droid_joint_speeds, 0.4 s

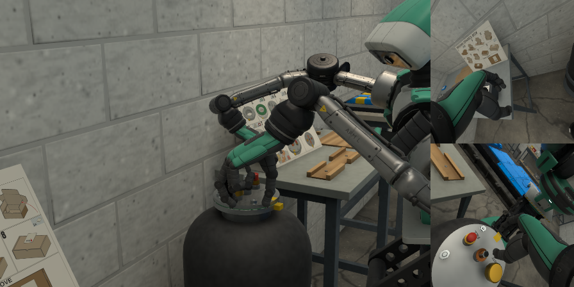R joints 112 22 -116 70 -50 109 32, 475 -146 110, -1 -1 -100, -98 -20 1, 41, tips 15 19 124, 24 75 126, 6 75 125, -10 40 66, -21 39 59. L joints 135 114 -96 137 81 -90 31, 339 400 231, 0 -1 -100, -99 -17 1, 44, tips 15 -17 125, 24 -76 125, 6 -77 125, -10 -40 66, -22 -39 60. Torso joints 251. Base. Camera 89 1229 567, 34 -90 -26, -94 -35 -3

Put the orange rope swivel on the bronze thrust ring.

[0.00, 0.01, 0.00, 0.01, 0.00, 0.00, 0.00, 0.57, 0.000, 0.000, 0.000, 0.000, 0.000, 0.000, 0.000, 0.000, 0.000, 0.000, 0.000, 0.000, 0.000, 0.000, 0.000, 0.00, 0.00, 0.00, 0.01, 0.00, 0.00, 0.01, 0.54, 0.000, 0.000, 0.000, 0.000, 0.000, 0.000, 0.000, 0.000, 0.000, 0.000, 0.000, 0.000, 0.000, 0.000, 0.000, 0.000, -0.008, -0.075, -0.050]
